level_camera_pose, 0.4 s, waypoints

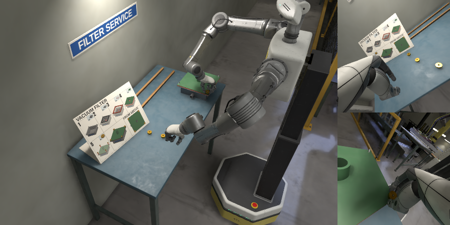R 267 1150 1463, 0 100 0, 99 0 13, 19, tips 16 33 133, 26 67 135, 7 68 135, -11 46 60. L 33 1076 945, 0 100 0, 88 0 -47, 9, tips 16 -33 134, 16 -69 135, 7 -47 80, -11 -44 71. Base. Camera 1250, 0 68 74, 100 0 0
R567787616500600500599500513019t500500500i500500500m500500500r500500500 L508769486500600500588500453009t500500500i500500500m500500500r500500500 B500500500

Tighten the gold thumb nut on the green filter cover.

R567787616500600500570500428004t502524491i497486495m500488495 L508769486500600500588500453010i501499500r500499500 B500499500
